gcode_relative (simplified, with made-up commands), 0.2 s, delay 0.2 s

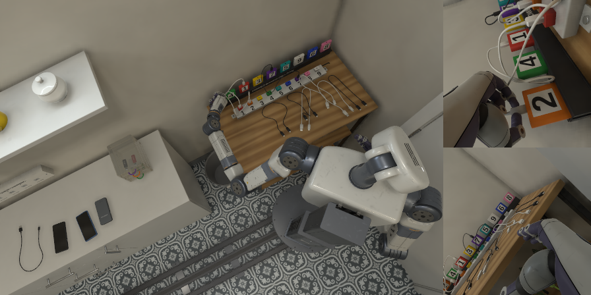R 346 -32 842, -3 100 2, 100 3 1, 96, tips 15 -12 123, 21 106 124, 4 106 125, -13 107 122, -28 104 102. L 302 721 933, 52 76 -39, -84 52 -12, 0, tips 15 -36 106, 18 -58 109, 7 -45 63, -10 -43 56, -22 -42 51. Base. Camera -270 211 2256, 23 25 -94, 42 -90 -13

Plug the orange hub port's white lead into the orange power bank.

T2 G91 G1 X0.1 Y0.4 Z-0.8 A0.0 B0.0 C0.0 S0.3
